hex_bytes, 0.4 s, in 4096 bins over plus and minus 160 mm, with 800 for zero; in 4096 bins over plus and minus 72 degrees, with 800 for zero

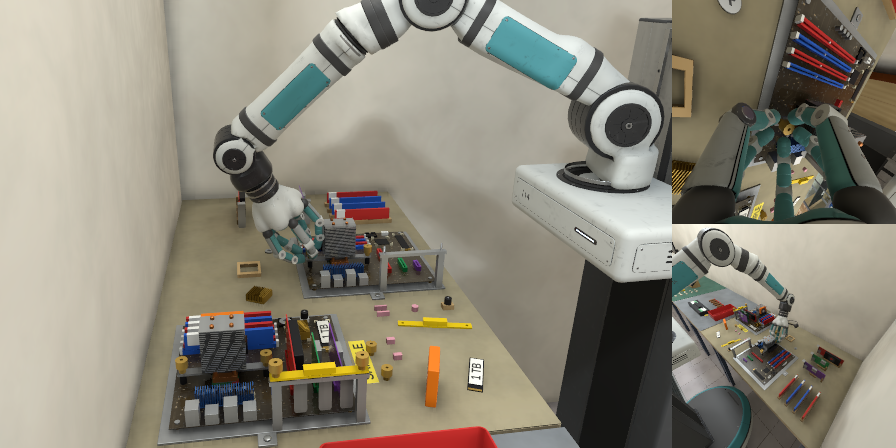R -53 478 1047, 47 85 24, 82 -33 -46, 26, tips 0 -21 147, 20 -6 146, 11 16 146, -13 18 147, -20 -7 147. Base. Camera 1332, 0 38 93, 100 -1 0

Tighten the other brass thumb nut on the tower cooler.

7FF7FF8277FC8046E0E408008598017BF8128017FB7F27F98397B4802853821802800800800
